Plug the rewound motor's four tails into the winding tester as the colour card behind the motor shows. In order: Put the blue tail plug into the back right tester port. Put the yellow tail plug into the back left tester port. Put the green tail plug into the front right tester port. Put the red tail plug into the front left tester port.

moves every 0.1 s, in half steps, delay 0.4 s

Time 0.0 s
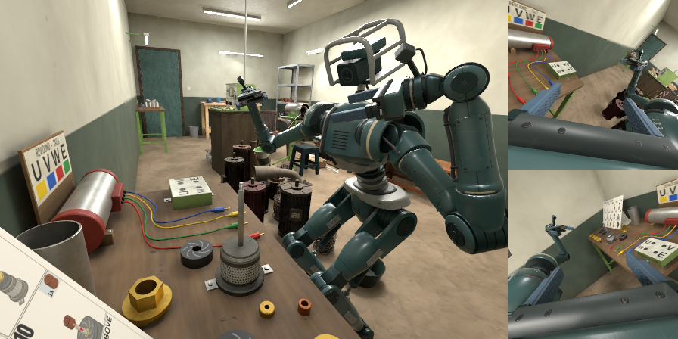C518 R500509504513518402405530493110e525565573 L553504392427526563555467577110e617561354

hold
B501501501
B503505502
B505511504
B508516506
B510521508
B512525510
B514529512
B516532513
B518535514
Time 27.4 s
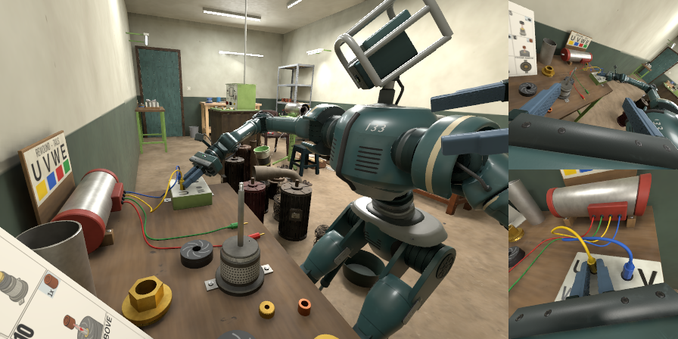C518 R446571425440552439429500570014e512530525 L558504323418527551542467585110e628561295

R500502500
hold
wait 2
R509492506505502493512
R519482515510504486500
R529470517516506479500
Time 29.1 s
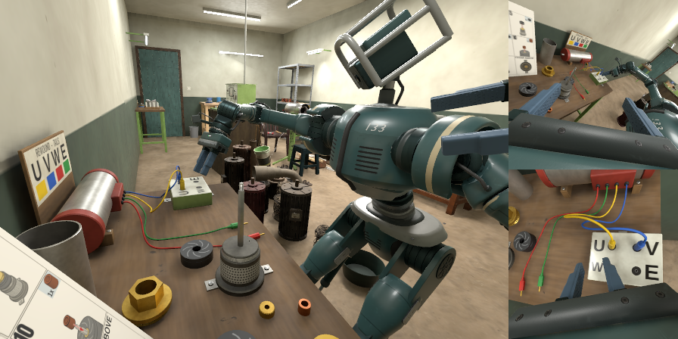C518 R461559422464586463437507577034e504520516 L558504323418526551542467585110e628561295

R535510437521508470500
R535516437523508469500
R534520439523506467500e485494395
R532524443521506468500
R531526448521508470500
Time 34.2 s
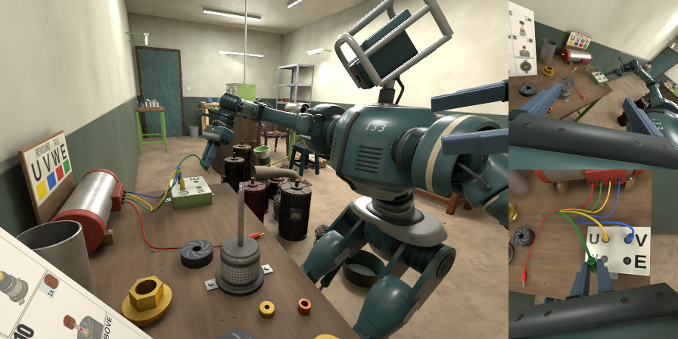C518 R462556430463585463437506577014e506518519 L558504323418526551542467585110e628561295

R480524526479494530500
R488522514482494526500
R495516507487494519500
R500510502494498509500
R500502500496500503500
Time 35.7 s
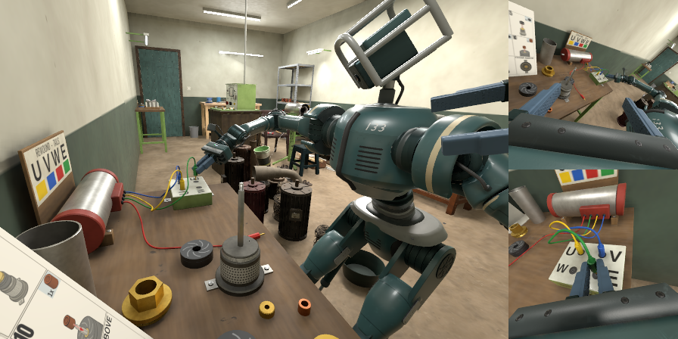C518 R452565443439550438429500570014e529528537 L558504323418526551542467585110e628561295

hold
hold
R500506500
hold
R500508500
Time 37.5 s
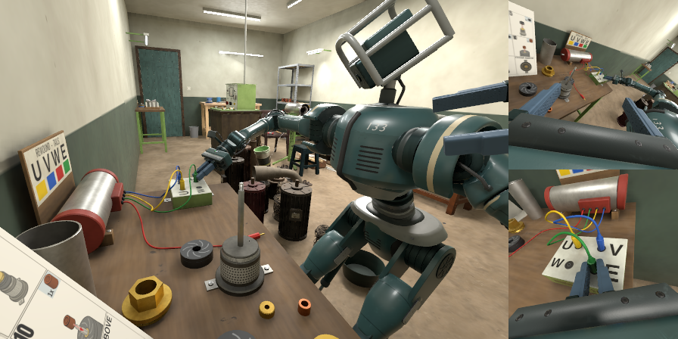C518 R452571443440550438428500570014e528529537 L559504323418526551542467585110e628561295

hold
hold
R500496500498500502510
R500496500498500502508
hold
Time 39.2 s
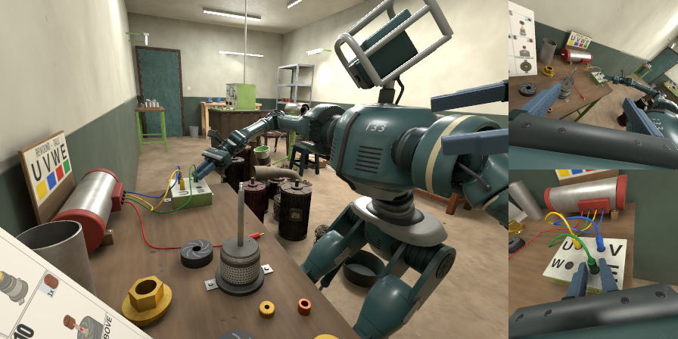C518 R453570444440551439429501570022e529529537 L558504323418527551542467585110e628561295

R545478447525506469500e419474444
R545484433525506467500e408462429
R545488421525506467500
R545492411525506469500
R543498403523504469500
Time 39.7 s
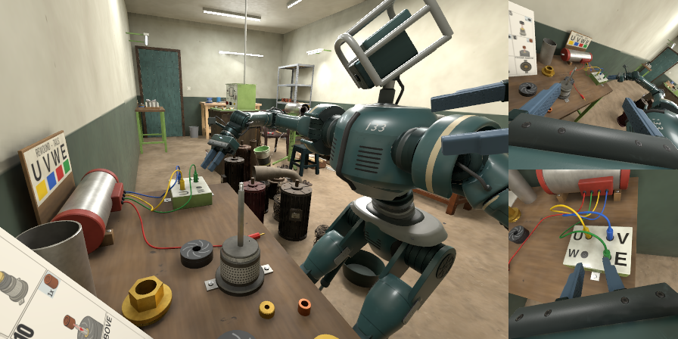C518 R465561440455577455433504574034e518525531 L558504323418526551542467585110e628561295

R543502399523504469500
R542506397523506469500
R542510397523506469500
R541516399523504469500e471486361
R541520401523504469500e485490360
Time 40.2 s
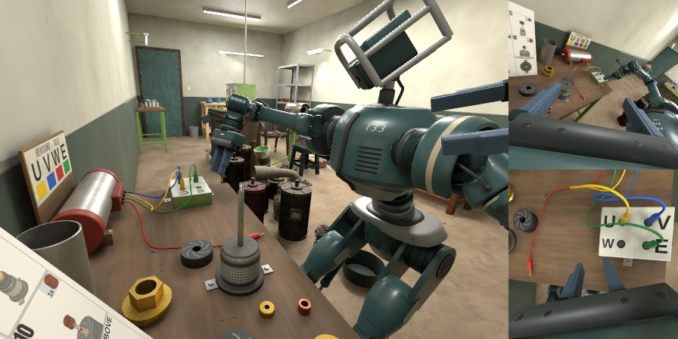C518 R475559420476593474438506578034e499516508 L558504323418527551542467585110e628561295

R540524407523506469500
R538528416523506469500
R535532427523504469500
R534536439523504469500
R533540455523506469500
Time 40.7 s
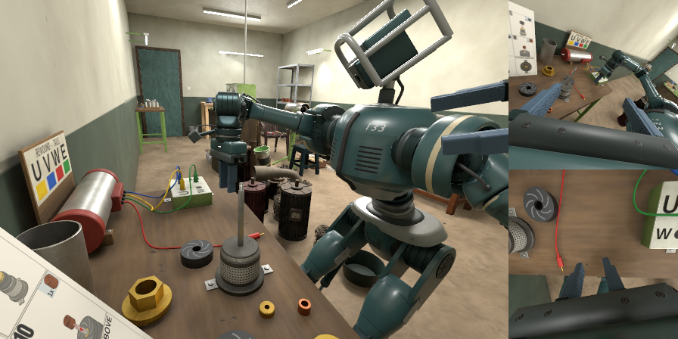C518 R487562391505600498444505583034e488512463 L558504323418527551542467585110e628561295

R529540470521506472500
R524536486518504476500
R515526495511504484500
R506514501506502491500
hold
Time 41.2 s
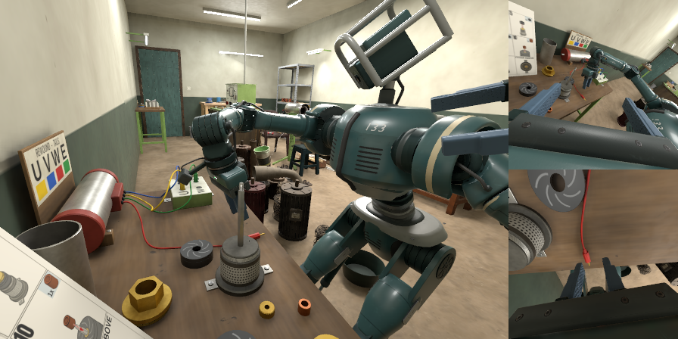C518 R495570375531594516448502586034e492518440 L558504323418527551542467585110e628561295

R500500500
R500500500
R500502500
R507512503
R514524508
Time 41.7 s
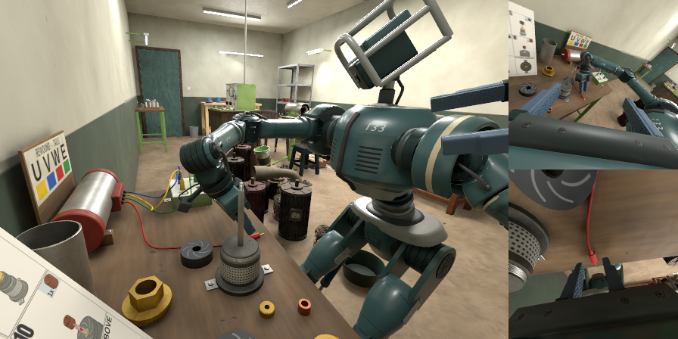C518 R499576374544586525451500587034e495525432 L558504323418526551542467585110e628561295

R516528509
R514528508500500500491
R511522506
R507516505
R504508501
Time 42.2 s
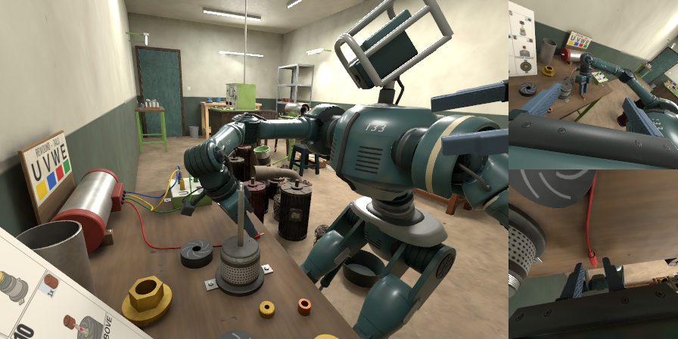C518 R501579375544587525451500587034e494526433 L558504323418526551542467585110e628561295

R502504500
hold
R500500500500500500482
hold
hold
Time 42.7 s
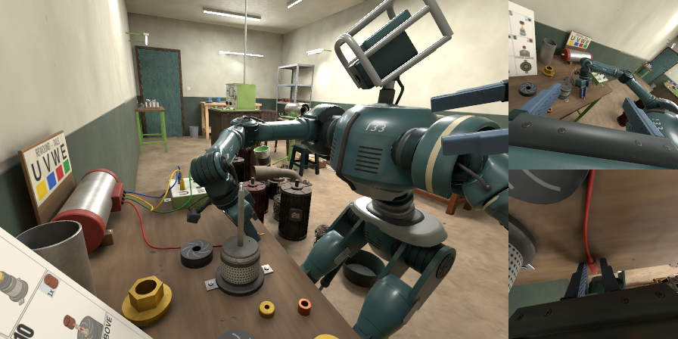C518 R503584376543587525451500587025e493528435 L558504323418526551542467585110e628561295

hold
hold
hold
R498484502495500507500
R497466505488498514500
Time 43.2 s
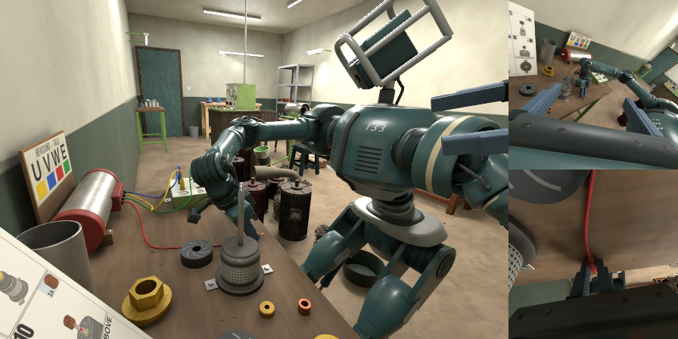C518 R503584376543587525451500587014e493528435 L558504323418526551542467585110e628561295

R490446512482496522500
R483438519479496528500
R475436529477496531500
R468442538477494531500
R460450548477494531500
R457456553477494531500
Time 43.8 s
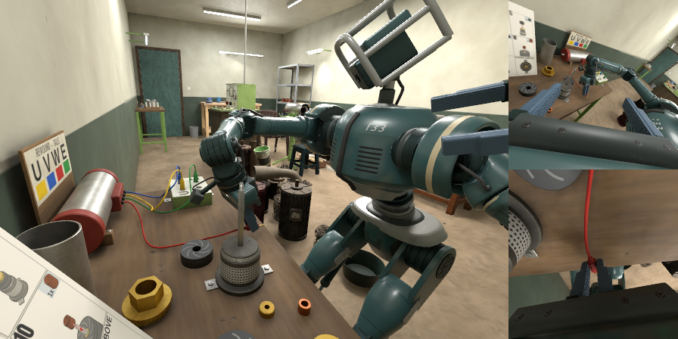C518 R502576378532593517449502586014e491523441 L558504323418526551542467585110e628561295

R452462560477494531500
R449466564477494531500
R445472567477496531500
R443478569477494531500
R441484570477494531500
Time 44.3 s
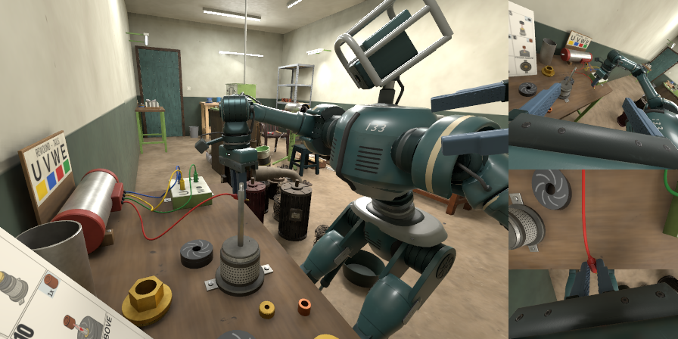C518 R492562389504600496444505582014e488511463 L558504323418526551542467585110e628561295

R441490570479496530500
R443496569479496530500
R447498565477494531500e552528606
R450504560475494531500
R453508557477494531500
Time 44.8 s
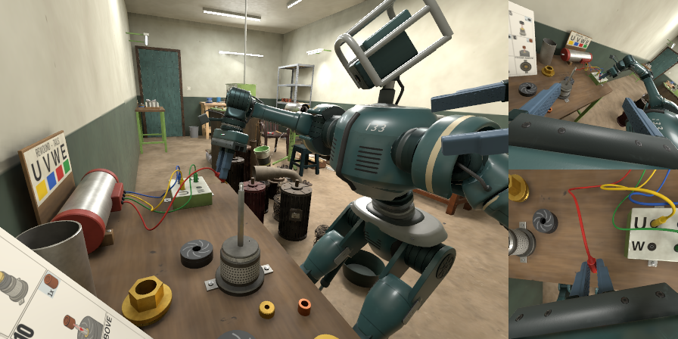C518 R477556407477594475438506578014e492512493 L558504323418526551542467585110e628561295

R458514550477496531500
R463518543477496531500
R470522534477494531500
R478524526477494531500
R488522514480496526500
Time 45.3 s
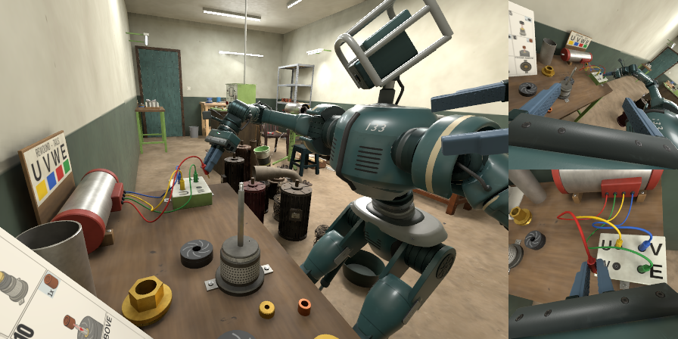C518 R464557423455577455433504574014e506521519 L558504323418526551542467585110e628561295

R495518505487496519500
R498510500494498509500
hold
hold
R500500500
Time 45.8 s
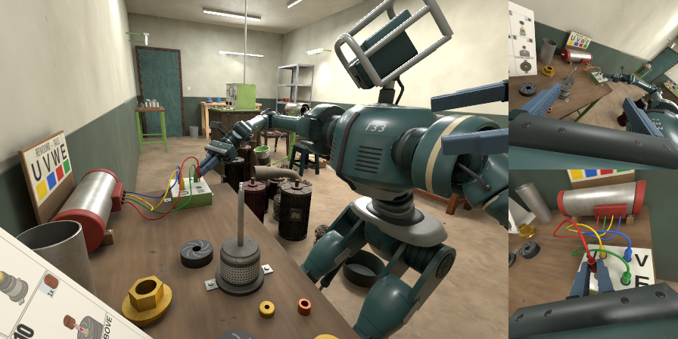C518 R458562430440553440429500571014e520528532 L558504323418526551542467585110e628561295

hold
R500506500498500500500
R498510500
R498512500
R500512500500500498500
R500512500
R500512500
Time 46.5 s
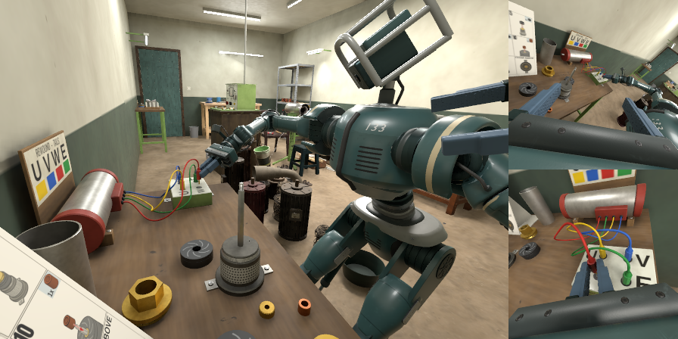C518 R458564430439549438429500570014e521529533 L558504323418526551542467585110e628561295

R500514500
R500514500
hold
R500506500
hold
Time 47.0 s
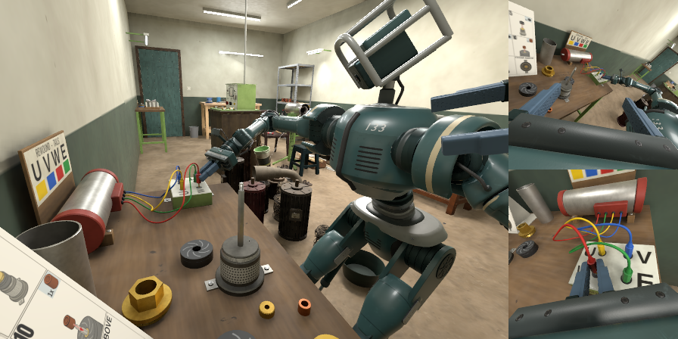C518 R458567430439550438429501570014e521529532 L558504323418526551542467585110e628561295

hold
R500516500502500498500
R500528500503500495500
R500534500505500495500
R500534502505500493500
R500538502506500491500
R500538502
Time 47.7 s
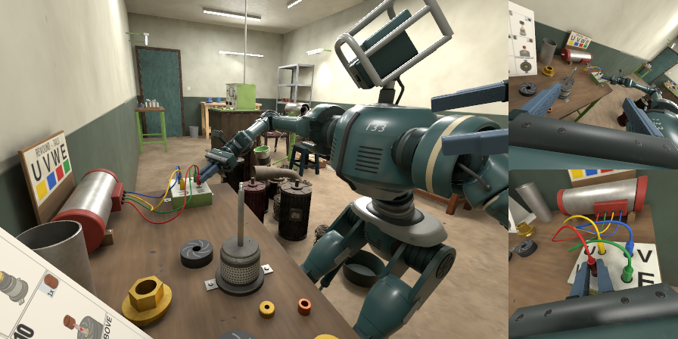C518 R458569430439549438429500570014e521530532 L558504323418526551542467585110e628561295

hold
hold
R500528502504500491500
R500516502503500493500
R500506500501502496500
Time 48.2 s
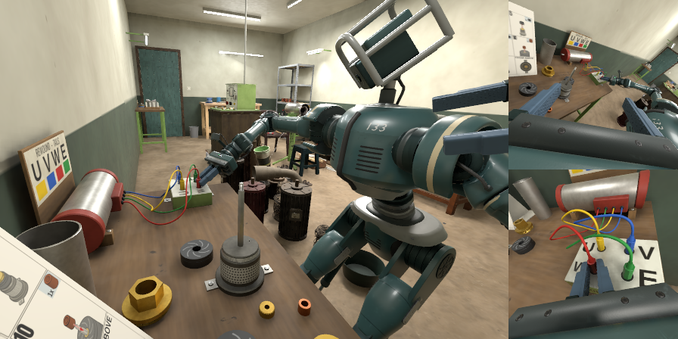C518 R458571430440550438428500570014e520530532 L559504323418526551542467585110e628561295

R500498500500502500500
R500496500
hold
R500494500498500500500
hold
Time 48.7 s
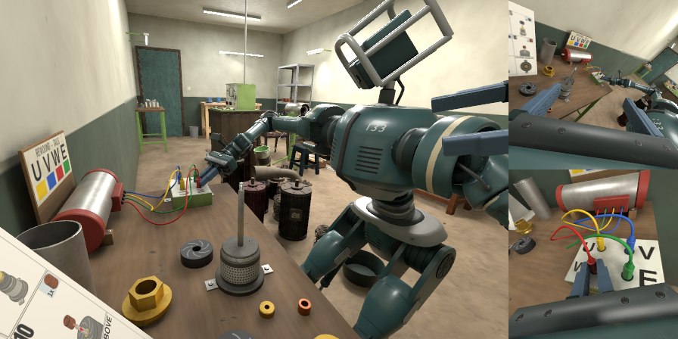C518 R458571430440550438428501570014e520530532 L558504323418526551542467585110e628561295

hold
R500494500500500500510
R500494500500500500508
R502502502500500500500
hold
R502502502
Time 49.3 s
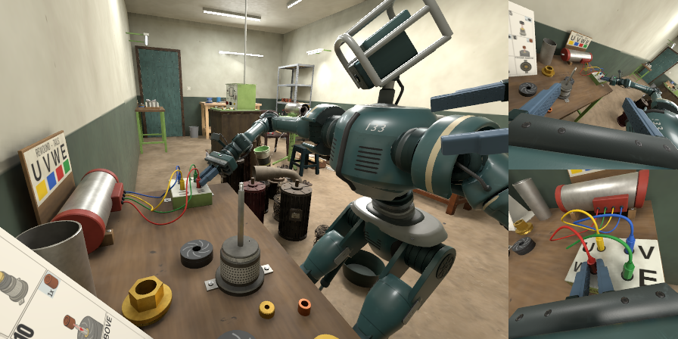C518 R458571430440550438429501570014e520530532 L558504323418527551542467585110e628561295

R510494510505500495500
R518484523510500490500
R531466535518500485500
R540452544523500480528
R545438545526500477500
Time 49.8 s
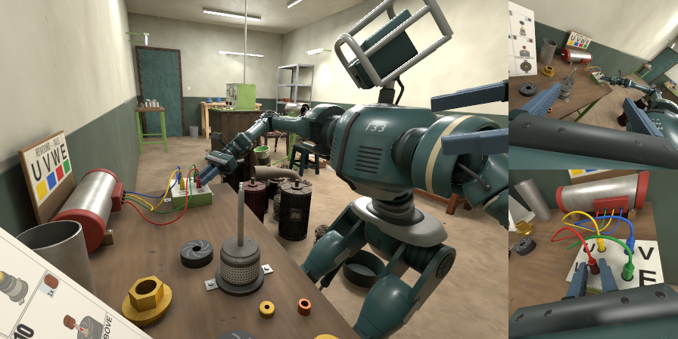C518 R458570430440550438429501570022e521530532 L558504323418526551542467585110e628561295

R542428541526500475540
R537420534524500475540
R532418529522498478538
R522430522518498485500
R515448516512500490500
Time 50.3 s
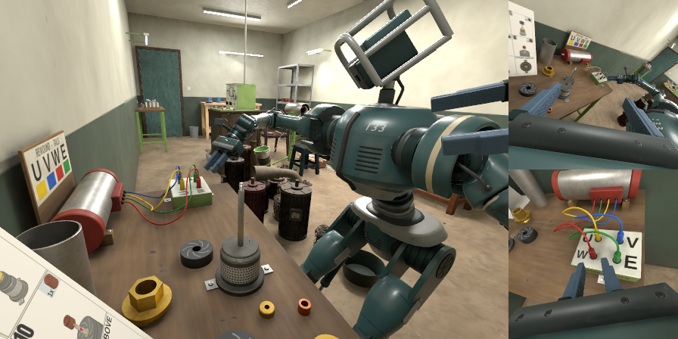C518 R466560439448567447429500570033e527527536 L558504323418526551542467585110e628561295

R505472507507502493500
R500490502
hold
hold
R500500500
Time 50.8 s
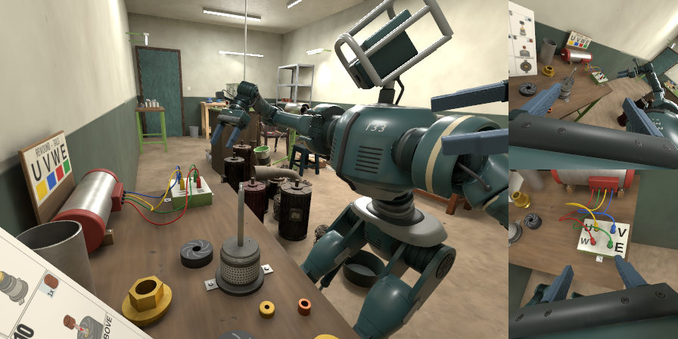C518 R474542446461583460428500569078e522523533 L558504323418526551542467585110e628561295

hold
hold
hold
hold
hold
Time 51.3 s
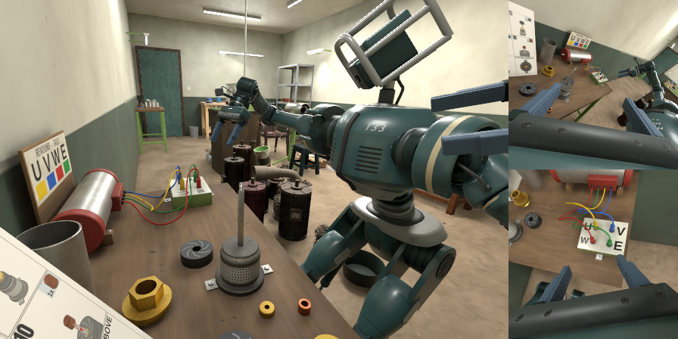C518 R474540447462584461428500570080e521523532 L558504323418526551542467585110e628561295

hold
hold
hold
hold
hold
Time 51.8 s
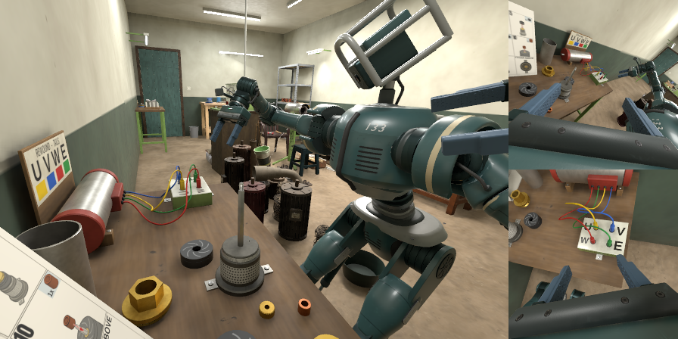C518 R474540447462584461428500570080e521523532 L558504323418526551542467585110e628561295

done
